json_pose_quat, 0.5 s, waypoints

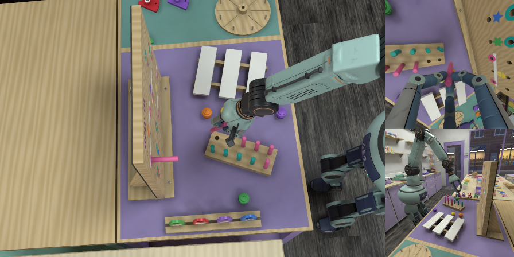R 526 -104 190, 38 -10 -92, 54 -78 31, 7, tips 0 -13 144, 9 6 144, -9 6 144. Base. Camera 573 342 1368, 3 -35 -94, -100 6 -6
{"arm": {"position": [0.526, -0.104, 0.190], "rotation": [0.111, 0.929, 0.312, 0.167], "gripper": 0.007, "thumb": [0.000, -0.013, 0.144], "index": [0.009, 0.006, 0.144], "middle": [-0.009, 0.006, 0.144]}, "base": [0.000, 0.000, 0.000]}

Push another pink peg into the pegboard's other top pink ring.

{"arm": {"position": [0.565, -0.110, 0.243], "rotation": [0.233, 0.823, 0.361, 0.372], "gripper": 0.014, "thumb": [0.000, 0.008, 0.131], "index": [-0.016, -0.009, 0.123], "middle": [0.016, -0.009, 0.123]}}
